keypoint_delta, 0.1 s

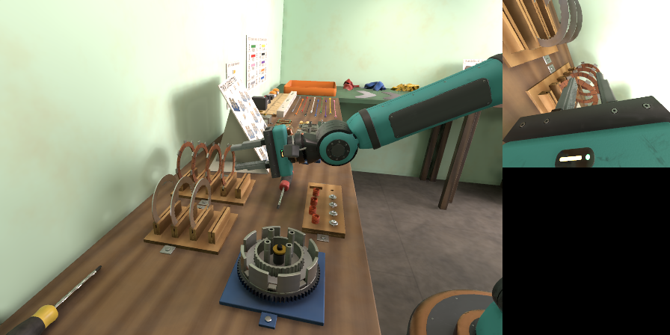R -27 252 651, -96 22 15, -21 -97 9, 36. Camera 371, 0 39 92, 100 -1 0

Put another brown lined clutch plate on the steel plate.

R501526548486450520509447510
